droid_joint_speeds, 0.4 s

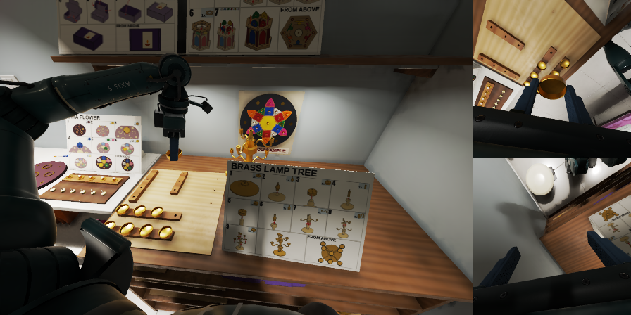R joints 157 70 -126 100 -64 115 -151, 349 -400 417, -1 0 -100, 0 100 0, 110. L joints 123 66 -106 108 -75 112 -6, 377 360 310, -14 17 -98, -73 -68 -1, 43. Torso joints 411. Base. Head 25 35. Camera 109 37 556, 74 35 -57, 42 -91 0

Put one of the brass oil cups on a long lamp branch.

[0.00, -0.01, 0.00, -0.01, 0.00, 0.00, 0.00, 0.00, 0.50, -0.73, -0.50, -0.57, 0.51, -0.16, 0.17, 0.70, -0.002, 0.000, 0.000, 0.000, 0.00, 0.00]
